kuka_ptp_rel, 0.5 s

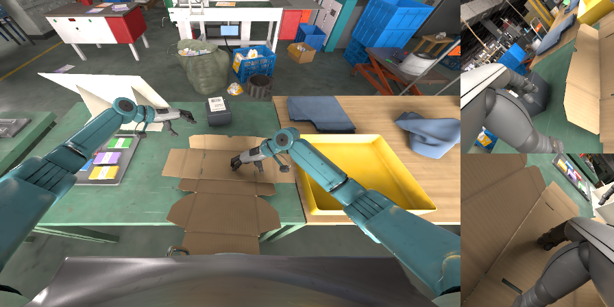R joints 38 23 -44 88 64 -71 -48, 451 -72 817, 1 0 -100, 11 99 0, 96, tips 15 -12 123, 21 106 124, 4 106 125. L joints 56 36 -49 63 103 -51 -61, 608 204 899, 16 -28 -95, -50 80 -32, 76, tips 16 -5 125, 21 -102 126, 4 -90 125. Torso joints 332. Base. Head 0 54. Camera 130 0 1378, 58 0 -81, 0 -100 0

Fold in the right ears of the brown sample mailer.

L: PTP_REL {A1 -1.62, A2 -4.19, A3 1.84, A4 -6.89, A5 1.93, A6 -0.76, A7 -8.76}
L: GRIP(66.2)
L: SET_thumb({thumb_x -0.9, thumb_y -4.6, thumb_z 0.0})
L: SET_middle({middle_x 0.1, middle_y 7.6, middle_z 0.0})
